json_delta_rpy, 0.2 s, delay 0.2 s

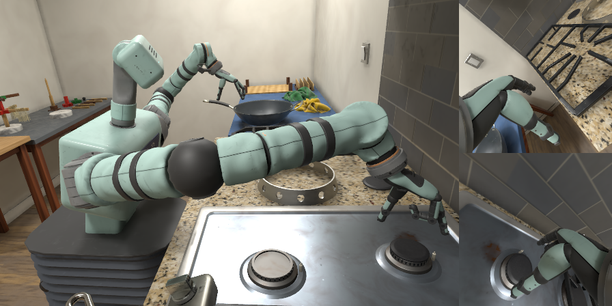R 739 -279 194, 0 0 -100, 92 -40 0, 60, tips 13 -10 103, 13 89 104, 6 37 62. L 338 447 281, 0 0 -100, -100 0 0, 81, tips 13 10 103, 18 -89 104, 3 -90 105. Base. Camera 485 -773 547, -13 92 -38, 99 11 -7

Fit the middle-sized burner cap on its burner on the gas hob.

{}
